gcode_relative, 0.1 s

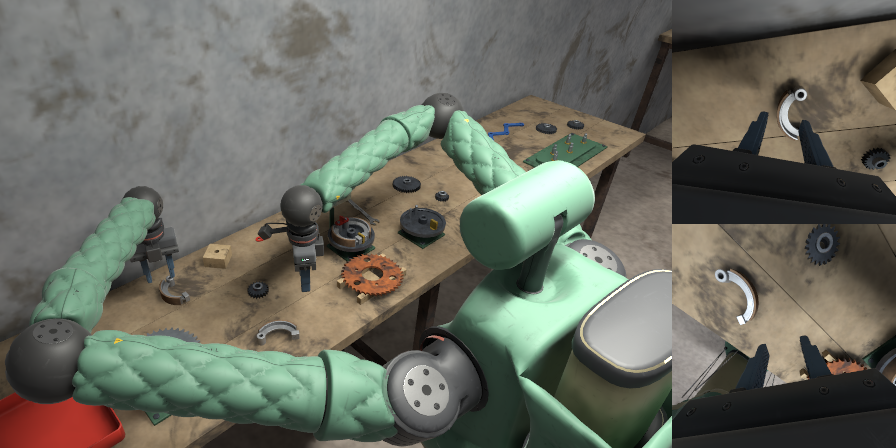R 515 162 934, 0 -1 -100, 87 -49 0, 44. L 783 416 890, 0 0 -100, -27 -96 0, 44. Camera -269 660 1777, 64 -48 -59, -60 -80 0

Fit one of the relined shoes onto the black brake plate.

T1 G91 G1 X-1.3 Y19.6 Z-5.5 A-0.2 B0.1 C2.4 S43.9
T2 G91 G1 X0.0 Y0.1 Z0.0
